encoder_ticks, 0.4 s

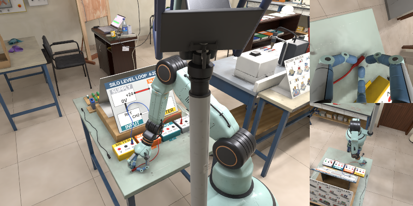R joints -14 43 120 80 35 -102, 348 250 14, -10 58 -81, 80 53 29, 23, tips 0 -20 133, 17 10 132, -17 10 133. Torso joints 290. Base. Camera -372 534 907, 73 -42 -54, -52 -86 -2
1885,2534,3419,2962,2444,891,23,0,-20,133,17,10,132,-17,10,133,290,0,0,2048

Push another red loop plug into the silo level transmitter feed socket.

1884,2555,3409,2979,2442,871,23,0,-19,133,17,9,132,-17,10,133,290,0,0,2048
